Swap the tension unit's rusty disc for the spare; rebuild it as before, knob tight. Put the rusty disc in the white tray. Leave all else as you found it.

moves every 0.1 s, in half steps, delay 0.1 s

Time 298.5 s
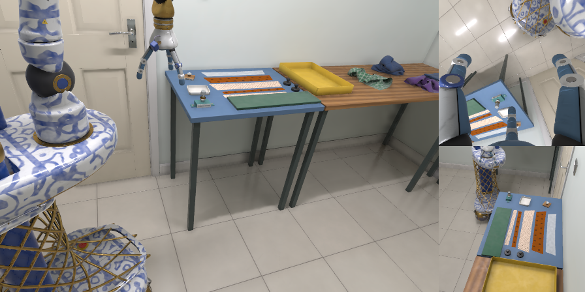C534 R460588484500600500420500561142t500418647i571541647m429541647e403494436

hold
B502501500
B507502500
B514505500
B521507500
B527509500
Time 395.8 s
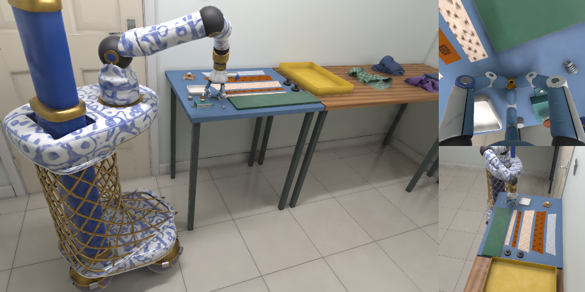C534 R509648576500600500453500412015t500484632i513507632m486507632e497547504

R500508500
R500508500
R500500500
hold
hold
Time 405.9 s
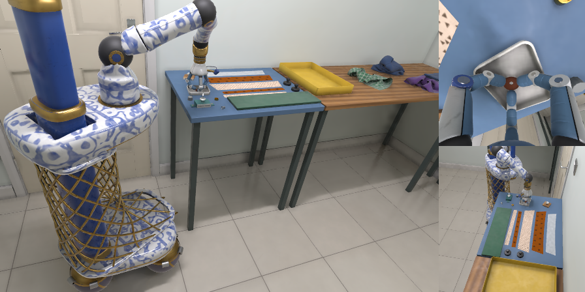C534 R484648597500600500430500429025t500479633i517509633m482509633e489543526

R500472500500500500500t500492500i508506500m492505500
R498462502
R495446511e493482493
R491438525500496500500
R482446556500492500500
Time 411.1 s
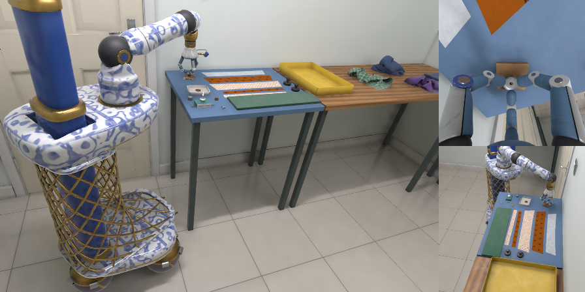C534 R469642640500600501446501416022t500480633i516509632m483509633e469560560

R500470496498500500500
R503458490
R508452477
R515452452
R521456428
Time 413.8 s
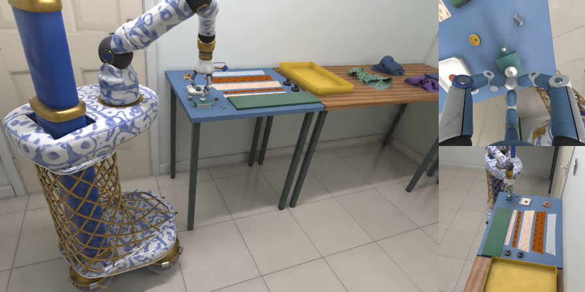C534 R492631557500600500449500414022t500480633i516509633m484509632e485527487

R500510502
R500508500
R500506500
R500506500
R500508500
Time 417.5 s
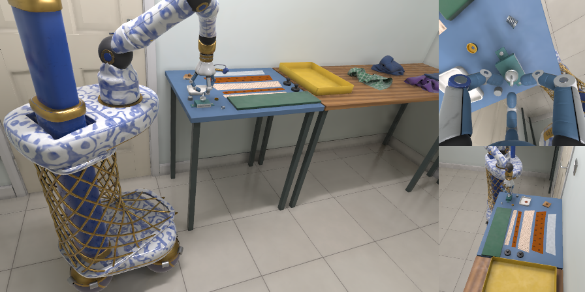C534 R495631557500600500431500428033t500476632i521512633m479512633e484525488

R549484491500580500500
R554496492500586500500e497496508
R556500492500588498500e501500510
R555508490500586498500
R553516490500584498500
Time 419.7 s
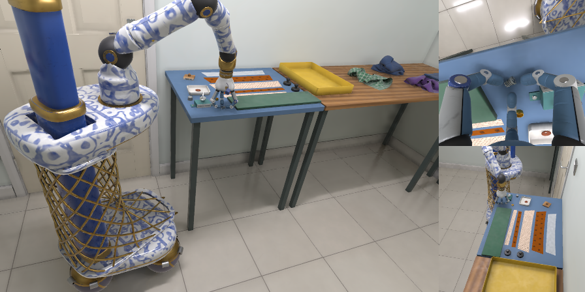C534 R516648553500600500408500539033t500476632i521512633m479512633e489532497

R500512500
hold
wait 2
Rt500505500i495497500m504498500
hold
Rm504498500
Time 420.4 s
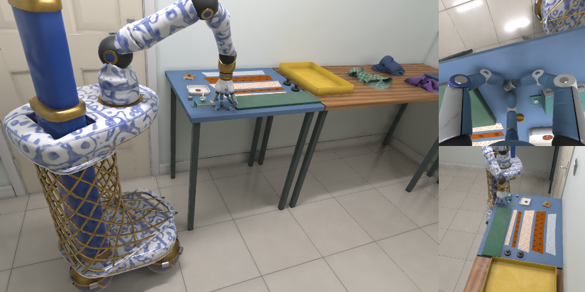C534 R516650553501600500408500539029t500478632i519511633m480511633e490533498

Rt500503501i495497500m504497500
Rt500503501i495497500m504497500
Rt500503500i495497500m504497500
Rt500504500i495497500m505498500
Rt500505500i495497500m505498500
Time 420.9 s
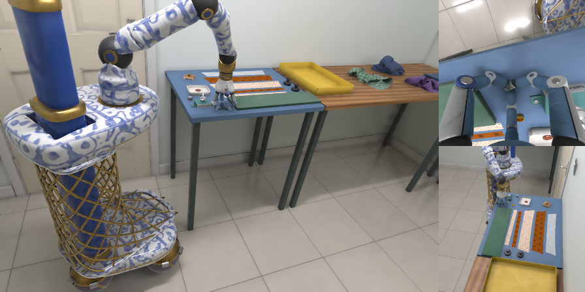C534 R516650553501600500408500539015t500483633i512507633m486507633e490533498

Ri495497500m505498500
Rt500501498i497499497m502499498
Ri497498497m502498497
hold
Ri499499498
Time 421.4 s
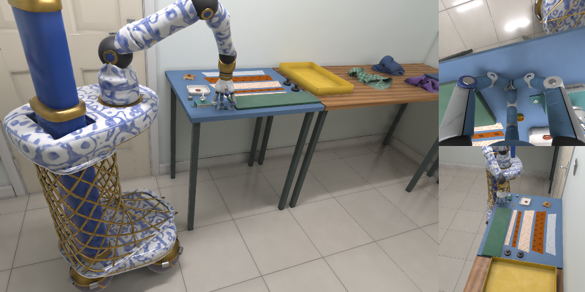C534 R516650553501600500408500539011t500485632i510506633m488507632e490533498

hold
hold
R500496500
R500490500500500502500
R500486500
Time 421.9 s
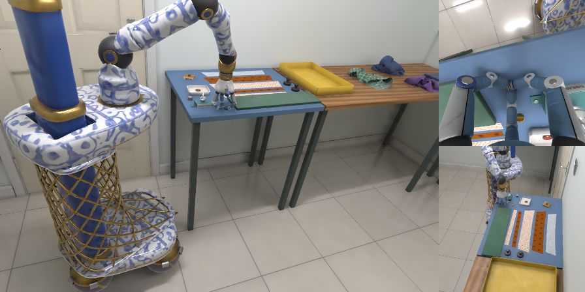C534 R516649553500600500408500539011t500485632i510506632m488507632e490533498

R500482498
R500476500
R498470504
R494470521
R486474542e498496518
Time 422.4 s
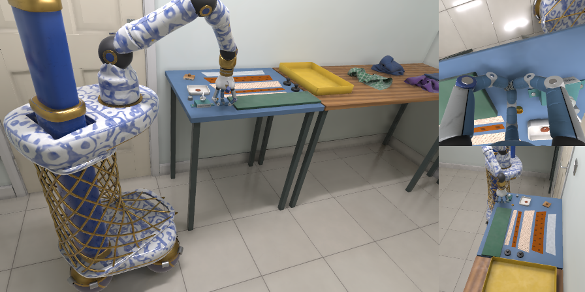C534 R516644554500600500408500539011t500485632i510506632m488506632e487529497

R480484564e502506538
R476494579e503512552
R476502579e504516556
R479506571e503518552
R485512550e502518540
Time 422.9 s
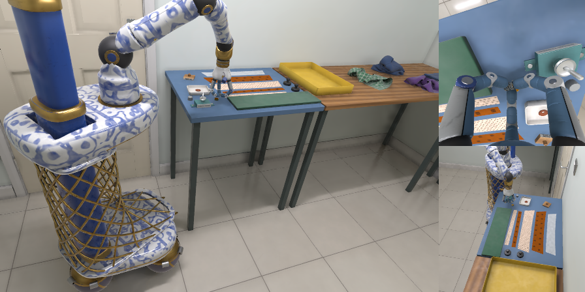C534 R511641571499600500408500539011t500485632i510506632m488507632e488532509

R489518531e503516528
R495516515e503512514
R498514504i499500500m502498498e505508506
Re504506502
R500504500
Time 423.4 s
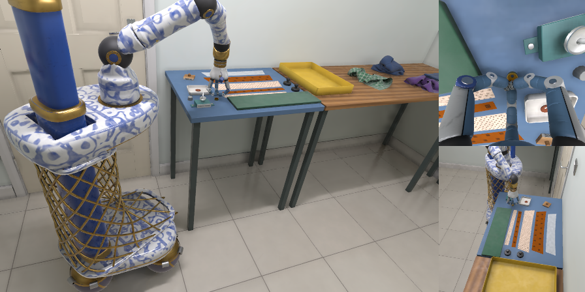C534 R509645577500600500408500539011t500485632i510506632m488506632e489535513

hold
hold
R500504498500496498500
R498508496500492498500
R498510496500490500500
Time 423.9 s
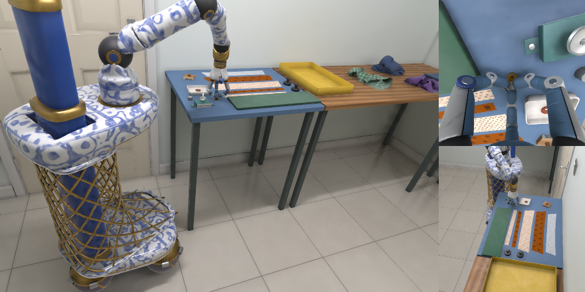C534 R509646577500600500407500537011t500485632i510506632m488506632e489536513

R500508498500492500500
R500506500500492500500
R500504500500494500500
hold
hold
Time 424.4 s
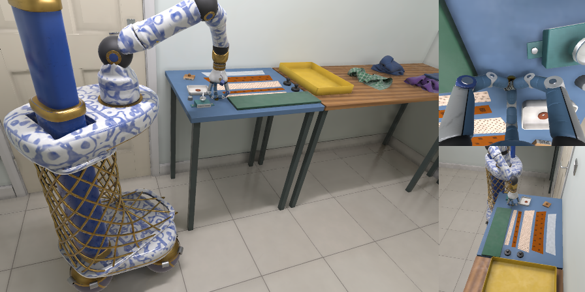C534 R509648576500600500405500531011t500485632i510506632m488506632e490537513

R500500500
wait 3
Ri500499500m501499499
Rt500499500i499500500m501500500
Ri501501500m499500500
Rt500498500i502501500m498501500
Rt500498500i503502500m497501500
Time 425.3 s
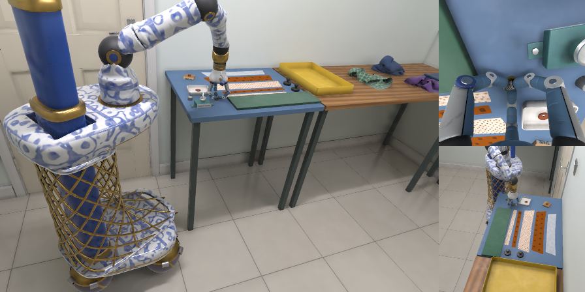C534 R509648576500600500405500531012t500484632i510506632m488507632e490537513

Rt500497500i503502500m497502500
Rt500492500i509505500m493504500
Rt500491500i510506500m492505500
Rt500494500
hold
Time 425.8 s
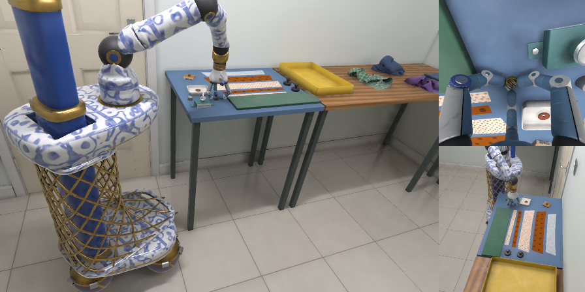C534 R509648576500600500405500531031t500475632i519511632m480511632e490537513

hold
Rm499501500
hold
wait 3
R500494500
R500488500500498500500
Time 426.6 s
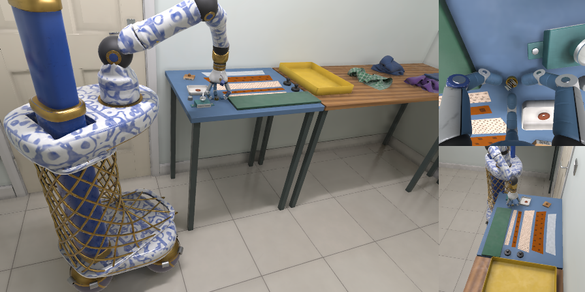C534 R509647576500600500405500531036t500474632i522513632m477513632e490537513

R500484500500484500500
R500486498500468500500
R500488498500444500500
R500492498498422500500
R498498498498408500500e516522480
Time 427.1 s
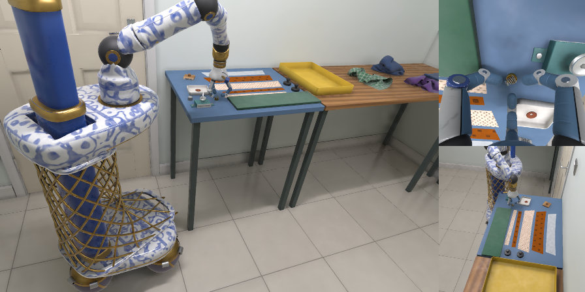C534 R509644576500600500400500493036t500474632i522513632m477513632e491537510

R498502498500406500500
R500504498500416502500
R500508500500430500500
R500512500500454500500
R500516500500476500500
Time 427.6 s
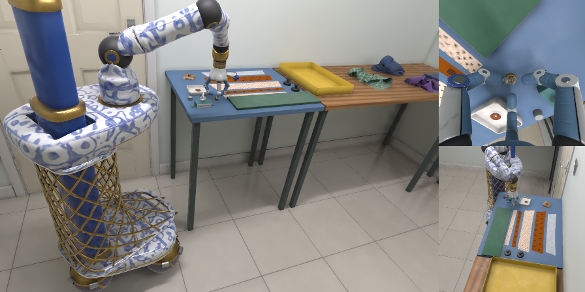C534 R508646576500600500427500432036t500474632i522513632m477513632e494542506

R500516500500490500500
R500516500
R500514500
R500510500
hold
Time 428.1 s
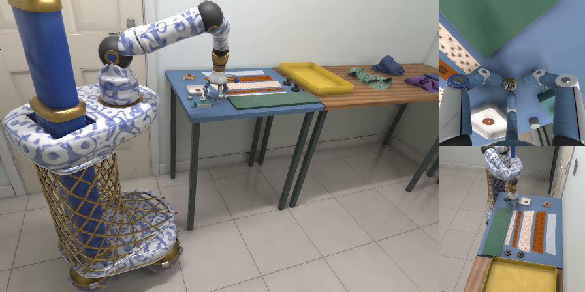C534 R508650576500600500430500429036t500474632i522513632m477513632e495544507

hold
R500500500
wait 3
R498500498
hold
R498498496
hold
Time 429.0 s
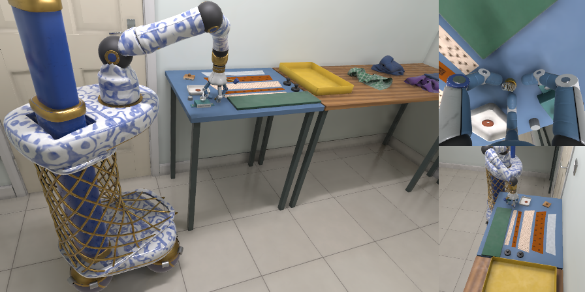C534 R508650576500600500430500429036t500474632i522513632m477513632e495544507

R496496496
hold
R496494496
hold
R498494498
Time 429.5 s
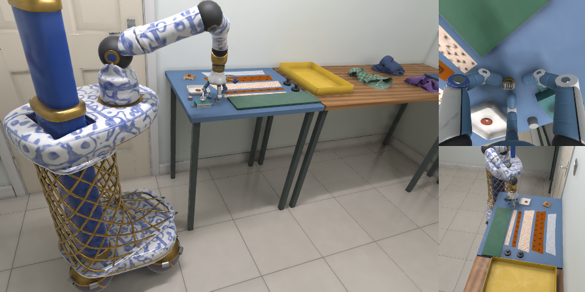C534 R507649575500600500430500429036t500474632i522513632m477513632e494543506

R498496498
R498496496
R498496496
R498496498
R498496498
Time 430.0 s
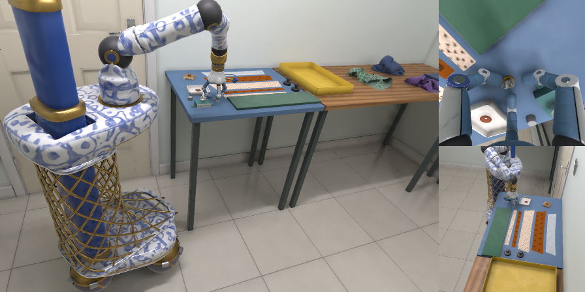C534 R507648574500600500430500429036t500474632i522513632m477513632e494542506

R498496498
R498496496
R496496496
hold
R498498498
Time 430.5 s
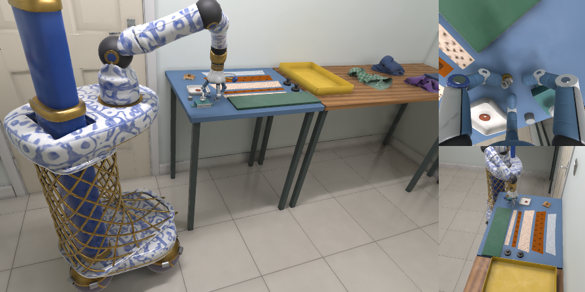C534 R506647573500600500430500429036t500474632i522513632m477513632e494541505

R498498496
hold
R498498500
hold
hold
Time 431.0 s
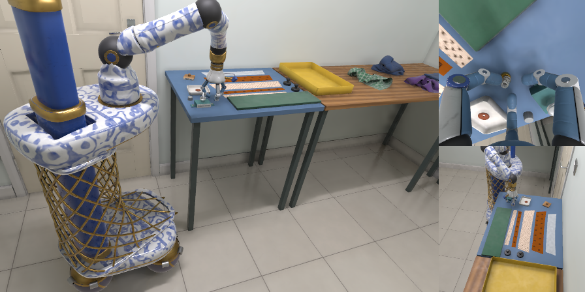C534 R506647573500600500430500429036t500474632i522513632m477513632e493540505

R502500500t500503500i498499500m502499500
R502500502t500502500m501499500e504508498
R502500504t500502499i497498499m503498499
R502500504t500502500i498498500m503498500
R502498502i498499499m502499499
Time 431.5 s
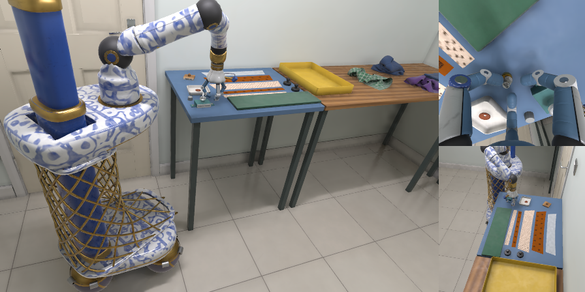C534 R506647574500600500430500429031t500476632i520512632m480512632e494542505

Rt500501501i499499501m501500501
Rt500500499i498499500m501499500
Rt500501499i497499499m502499499
Rt500501500i499500500m501499500
R502500502t500501501i499499501m501499501
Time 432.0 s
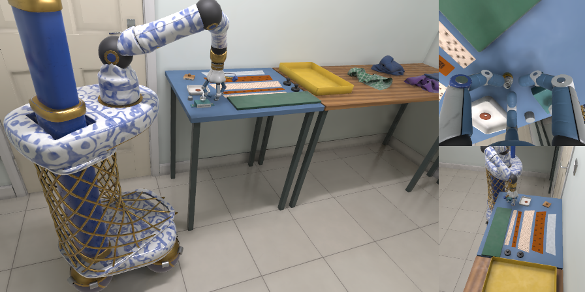C534 R506647574500600500430500429026t500478632i517510632m482511631e494542505

Rt500504501i498498501m503498501
R504500504t500501500i499499500m501500500
Rt500502499i497498498m503499498
Rt500499500i499500500m501500500
Rt500502499i497499499m503498499
